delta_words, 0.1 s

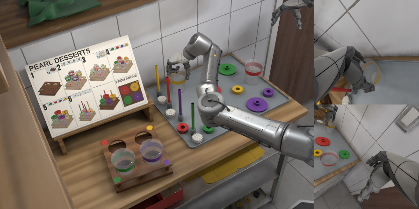R 534 865 1421, 0 100 0, -80 0 60, 104, tips 9 -10 133, 25 112 135, 6 113 135, -11 113 131. L 18 1013 1291, -1 100 0, 93 1 -37, 52, tips 11 -4 134, 16 -98 136, 7 -47 77, -11 -43 69. Base. Camera 1112, -5 68 73, 100 8 0

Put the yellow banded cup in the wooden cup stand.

R right 0r500500500 L up 16 near 1 tipaway 0 close 15t500488500i500511501m500500498r500500497 B500500500
